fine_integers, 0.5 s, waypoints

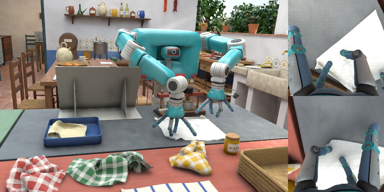R 588 -185 21, -1 0 -100, -72 70 1, 29, tips 0 -21 123, 92 0 112, 0 21 123, -96 0 109. L 528 63 68, 0 1 -100, 100 -8 0, 32, tips 0 23 123, 97 0 108, 0 -23 123, -96 0 108. Base. Camera 1489 -644 452, -91 32 -26, 32 95 4
58838,-18519,2078,12218,-28845,-64,2928,0,-2140,12277,9218,0,11206,0,2128,12318,-9596,0,10852,52802,6291,6776,-23005,-21294,-123,3224,0,2274,12327,9655,0,10814,0,-2290,12298,-9611,0,10839,0,0,0

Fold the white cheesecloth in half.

59069,-18460,919,12032,-28933,21,3012,0,-2155,12280,9533,0,10884,0,2142,12301,-9604,0,10843,52776,6271,6789,-23005,-21292,-124,3281,0,2283,12326,9646,0,10823,0,-2278,12302,-9571,0,10917,-3,0,0
